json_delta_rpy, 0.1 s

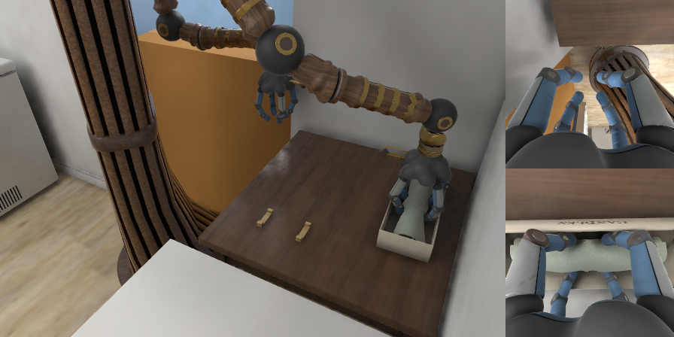R 641 -595 856, 1 0 -100, 100 0 1, 75, tips 0 -47 179, 46 -2 179, -1 47 179, -47 4 179. L 423 -37 902, 0 0 -100, -6 -100 0, 44, tips 0 32 179, 32 0 179, 0 -32 179, -33 0 179. Base. Camera -15 -1296 1611, 21 79 -58, 96 -28 -4

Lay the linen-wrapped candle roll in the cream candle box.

{"right": {"grip": 0.40, "thumb": {"thumb_x": 0.0, "thumb_y": 1.3, "thumb_z": 0.1}, "index": {"index_x": 0.2, "index_y": 1.4, "index_z": 0.4}, "ring": {"ring_x": -0.2, "ring_y": -1.5, "ring_z": 0.4}}}
